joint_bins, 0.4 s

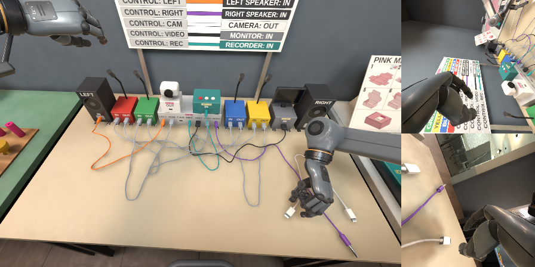R joints 51 83 -85 97 -56 99 -2, 302 -281 69, -28 49 -83, -96 -17 22, 16, tips 18 24 124, 25 69 125, 6 43 75, -13 40 67. L joints 61 108 -60 110 -23 27 76, 591 264 406, 75 -5 -66, -19 94 -28, 11, tips 16 -27 124, 25 -65 125, 6 -44 75, -13 -40 66. Torso joints 630. Base. Head 0 50. Camera 127 0 601, 64 0 -77, 0 -100 0

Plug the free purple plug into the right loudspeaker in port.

134 141 135 141 134 137 135 42 128 128 128 128 128 128 128 128 128 128 128 128 128 128 128 128 128 128 128 29 128 128 128 128 128 128 128 128 128 128 128 128 128 128 128 128 128 128
